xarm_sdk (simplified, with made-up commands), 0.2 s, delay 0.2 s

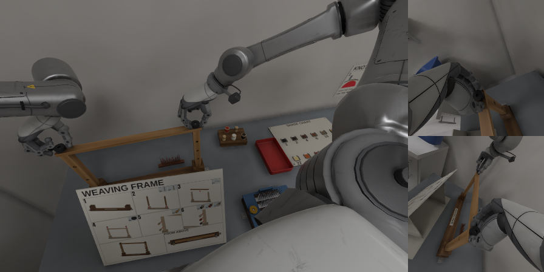R 489 -262 308, 1 1 -100, 59 81 1, 22, tips 15 31 134, 26 68 135, 6 70 135, -11 46 60. L 635 129 309, 0 0 -100, -15 -99 0, 33, tips 15 -26 134, 26 -75 135, 7 -76 135, -11 -43 71. Base. Head -34 49. Camera 120 -47 735, 54 -37 -75, -56 -83 0
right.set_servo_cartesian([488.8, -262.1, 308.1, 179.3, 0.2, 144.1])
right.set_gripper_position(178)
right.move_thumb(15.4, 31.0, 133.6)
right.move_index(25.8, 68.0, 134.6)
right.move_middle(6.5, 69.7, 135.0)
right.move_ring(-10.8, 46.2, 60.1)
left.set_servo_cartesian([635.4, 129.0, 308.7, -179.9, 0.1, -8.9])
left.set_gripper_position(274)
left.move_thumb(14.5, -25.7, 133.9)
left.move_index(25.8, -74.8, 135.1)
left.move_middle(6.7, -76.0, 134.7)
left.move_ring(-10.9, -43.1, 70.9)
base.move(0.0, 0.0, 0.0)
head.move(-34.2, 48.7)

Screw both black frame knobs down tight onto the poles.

right.set_servo_cartesian([489.6, -261.7, 308.0, 179.5, 0.3, 144.3])
right.set_gripper_position(57)
right.move_thumb(7.4, 52.0, 126.6)
right.move_index(25.9, 65.5, 134.5)
right.move_middle(6.0, 57.9, 130.0)
right.move_ring(-10.7, 45.4, 60.7)
left.set_servo_cartesian([635.7, 130.1, 307.5, -179.8, 0.3, -30.4])
left.set_gripper_position(204)
left.move_thumb(14.9, -27.0, 133.9)
left.move_index(25.8, -68.2, 135.1)
left.move_middle(6.7, -69.9, 134.7)
left.move_ring(-11.0, -43.0, 71.0)
base.move(0.0, 0.1, 0.0)
